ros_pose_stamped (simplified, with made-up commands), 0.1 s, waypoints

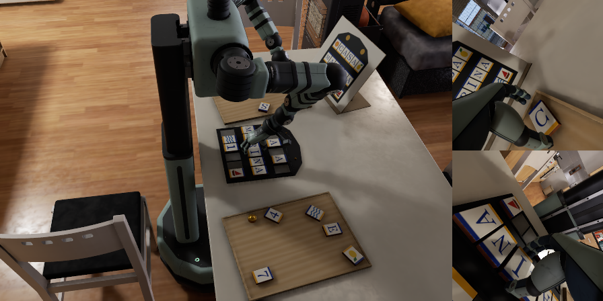R 181 -39 24, -1 11 -99, -100 -3 1, 52, tips 13 6 105, 20 70 106, 5 70 105, -8 34 53. L 426 241 45, -1 0 -100, -98 19 1, 67, tips 13 0 105, 20 -79 105, 5 -79 105, -8 -34 56. Base. Camera -74 -1090 1170, 9 68 -73, 99 -13 0
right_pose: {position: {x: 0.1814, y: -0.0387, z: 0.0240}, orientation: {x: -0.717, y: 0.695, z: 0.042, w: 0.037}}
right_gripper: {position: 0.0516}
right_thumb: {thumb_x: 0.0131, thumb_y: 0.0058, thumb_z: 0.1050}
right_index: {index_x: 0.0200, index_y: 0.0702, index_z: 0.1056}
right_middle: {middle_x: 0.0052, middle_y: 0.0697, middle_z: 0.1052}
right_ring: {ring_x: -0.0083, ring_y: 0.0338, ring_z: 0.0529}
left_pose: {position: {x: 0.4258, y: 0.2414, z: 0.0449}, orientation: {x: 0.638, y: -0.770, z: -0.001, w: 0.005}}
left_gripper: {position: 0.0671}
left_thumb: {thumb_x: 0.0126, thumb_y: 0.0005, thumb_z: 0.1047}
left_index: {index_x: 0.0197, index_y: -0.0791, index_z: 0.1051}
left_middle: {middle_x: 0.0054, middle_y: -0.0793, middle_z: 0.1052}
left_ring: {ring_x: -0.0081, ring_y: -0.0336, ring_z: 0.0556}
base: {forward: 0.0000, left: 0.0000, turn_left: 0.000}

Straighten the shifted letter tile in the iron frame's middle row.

right_pose: {position: {x: 0.1815, y: -0.0389, z: 0.0317}, orientation: {x: -0.717, y: 0.695, z: 0.035, w: 0.035}}
right_gripper: {position: 0.0373}
right_thumb: {thumb_x: 0.0131, thumb_y: 0.0197, thumb_z: 0.1038}
right_index: {index_x: 0.0190, index_y: 0.0633, index_z: 0.1046}
right_middle: {middle_x: 0.0052, middle_y: 0.0617, middle_z: 0.1035}
right_ring: {ring_x: -0.0083, ring_y: 0.0338, ring_z: 0.0513}
left_pose: {position: {x: 0.4261, y: 0.2414, z: 0.0449}, orientation: {x: 0.640, y: -0.768, z: -0.002, w: 0.002}}
left_gripper: {position: 0.0675}
left_thumb: {thumb_x: 0.0126, thumb_y: 0.0011, thumb_z: 0.1047}
left_index: {index_x: 0.0197, index_y: -0.0793, index_z: 0.1051}
left_middle: {middle_x: 0.0053, middle_y: -0.0795, middle_z: 0.1052}
left_ring: {ring_x: -0.0080, ring_y: -0.0336, ring_z: 0.0557}
base: {forward: 0.0000, left: 0.0002, turn_left: 0.000}
